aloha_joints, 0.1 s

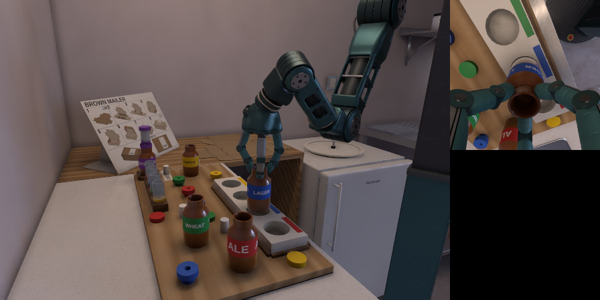R joints -83 24 106 -43 -113 -125, 203 396 1067, 1 0 -100, -100 -7 -1, 31, tips 0 -23 152, 19 11 152, -23 13 152. Torso joints 821. Base. Camera -162 963 1314, 62 -73 -28, -77 -64 0
[-1.440, 0.415, 1.850, -0.759, -1.967, -2.185, 0.21, 0.000, -0.023, 0.152, 0.019, 0.011, 0.152, -0.023, 0.013, 0.152, 0.821, 0.000, 0.000, 0.000]

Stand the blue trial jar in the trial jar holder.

[-1.441, 0.414, 1.847, -0.757, -1.963, -2.182, 0.11, 0.000, -0.009, 0.146, 0.003, 0.000, 0.143, -0.006, 0.001, 0.144, 0.821, 0.000, 0.000, 0.000]
